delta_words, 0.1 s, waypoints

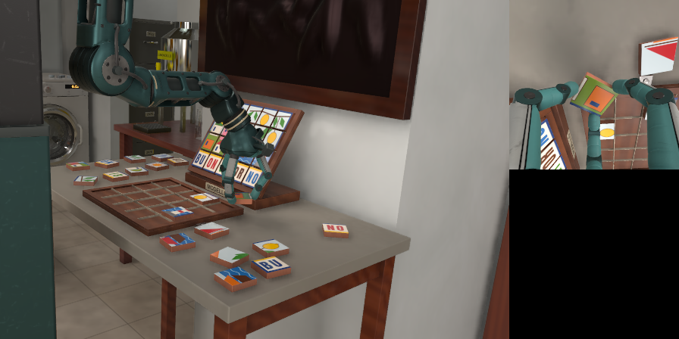R -13 334 1095, 0 100 0, -99 0 -13, 55, tips 0 -33 151, 32 19 152, -32 18 152. Base. Camera 1195, 2 24 97, 100 -6 0

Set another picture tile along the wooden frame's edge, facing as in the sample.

R left 141 away 64 tipaway 1 ccw 17 tipleft 2 close 14t500506498i488492496m513492496 B500500500
